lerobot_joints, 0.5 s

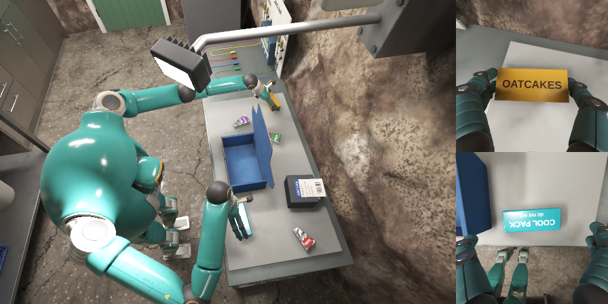R joints 63 51 -43 118 -112 105 -25, 438 -164 112, 24 0 -97, 7 -100 2, 126, tips 0 -93 133, 12 92 134, -12 92 134. L joints 64 39 -24 40 -141 57 -76, 731 428 34, 59 15 -80, 19 -98 -4, 108, tips 0 63 146, 12 -62 147, -12 -62 147. Torso joints 486. Base. Camera 392 -425 1005, 5 51 -86, 99 -15 -3
{"right_j1.pos": 63.5, "right_j2.pos": 51.0, "right_j3.pos": -42.5, "right_j4.pos": 118.4, "right_j5.pos": -112.2, "right_j6.pos": 104.7, "right_j7.pos": -25.1, "right_grip.pos": 100, "right_thumb_x.pos": 0.0, "right_thumb_y.pos": -93.1, "right_thumb_z.pos": 133.4, "right_index_x.pos": 11.5, "right_index_y.pos": 92.1, "right_index_z.pos": 134.4, "right_middle_x.pos": -11.5, "right_middle_y.pos": 92.1, "right_middle_z.pos": 134.4, "left_j1.pos": 64.1, "left_j2.pos": 39.0, "left_j3.pos": -24.3, "left_j4.pos": 39.8, "left_j5.pos": -141.3, "left_j6.pos": 57.3, "left_j7.pos": -76.4, "left_grip.pos": 86, "left_thumb_x.pos": 0.0, "left_thumb_y.pos": 63.4, "left_thumb_z.pos": 145.9, "left_index_x.pos": 11.5, "left_index_y.pos": -62.5, "left_index_z.pos": 146.6, "left_middle_x.pos": -11.5, "left_middle_y.pos": -62.0, "left_middle_z.pos": 146.7, "t1.pos": 486.5, "forward.pos": 0.0, "left.pos": 0.0, "turn_left.pos": 0.0}

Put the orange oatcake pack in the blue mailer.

{"right_j1.pos": 63.5, "right_j2.pos": 51.0, "right_j3.pos": -42.5, "right_j4.pos": 118.5, "right_j5.pos": -112.2, "right_j6.pos": 104.7, "right_j7.pos": -25.1, "right_grip.pos": 100, "right_thumb_x.pos": 0.0, "right_thumb_y.pos": -93.4, "right_thumb_z.pos": 133.7, "right_index_x.pos": 11.5, "right_index_y.pos": 91.5, "right_index_z.pos": 134.2, "right_middle_x.pos": -11.5, "right_middle_y.pos": 91.5, "right_middle_z.pos": 134.2, "left_j1.pos": 62.7, "left_j2.pos": 41.0, "left_j3.pos": -24.3, "left_j4.pos": 45.7, "left_j5.pos": -141.4, "left_j6.pos": 60.7, "left_j7.pos": -74.1, "left_grip.pos": 72, "left_thumb_x.pos": 0.0, "left_thumb_y.pos": 55.1, "left_thumb_z.pos": 147.8, "left_index_x.pos": 11.5, "left_index_y.pos": -54.2, "left_index_z.pos": 148.0, "left_middle_x.pos": -11.5, "left_middle_y.pos": -53.8, "left_middle_z.pos": 148.1, "t1.pos": 486.4, "forward.pos": 0.1, "left.pos": 0.0, "turn_left.pos": 0.0}
